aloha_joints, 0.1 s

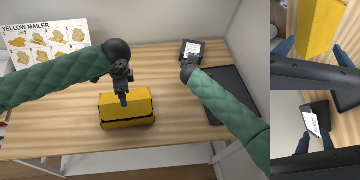R joints 21 55 -38 77 -4 -37 -10, 852 -724 104, 76 -42 -50, -44 24 -87, 31. L joints 63 -7 -84 75 61 -92 -15, 675 -354 226, 0 0 -100, 100 -10 0, 100. Torso joints 931. Base. Camera 298 -343 832, 52 -8 -85, -22 -97 -4
[1.102, -0.122, -1.461, 1.313, 1.069, -1.598, -0.270, 0.91, 0.369, 0.963, -0.656, 1.339, -0.070, -0.641, -0.180, 0.28, 0.931, 0.000, 0.000, 0.000]

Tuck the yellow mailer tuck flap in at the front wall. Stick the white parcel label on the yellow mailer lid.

[1.088, -0.121, -1.472, 1.304, 1.059, -1.575, -0.274, 0.81, 0.385, 0.946, -0.662, 1.300, -0.072, -0.619, -0.189, 0.25, 0.931, 0.000, 0.000, 0.000]
